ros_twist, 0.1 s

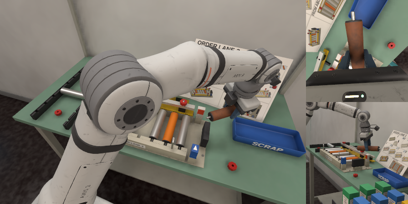R 550 -356 170, 21 1 -98, -78 -61 -18, 35. Base. Camera 68 -235 616, 66 25 -71, 36 -93 1

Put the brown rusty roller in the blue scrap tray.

twist: {linear: {x: 0.054, y: -0.223, z: -0.045}, angular: {x: 0.25, y: -0.13, z: -0.66}}
gripper: {position: 0.000}
cmd_vel: {linear: {x: 0.000, y: 0.000}, angular: {z: 0.00}}
